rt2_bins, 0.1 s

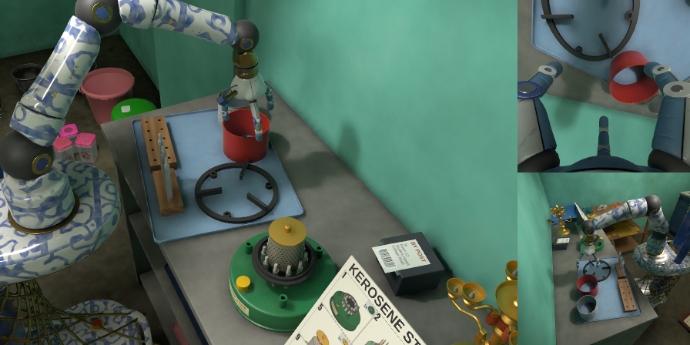R 598 145 193, 11 3 -99, -1 100 3, 127, tips 0 -72 147, 61 36 147, -62 36 147. Base. Camera 284 -960 1052, 22 70 -68, 96 -26 4

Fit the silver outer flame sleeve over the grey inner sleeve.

0 129 146 125 127 127 140 28 128 128 128 128 128 128 128 128 128 128 128 128
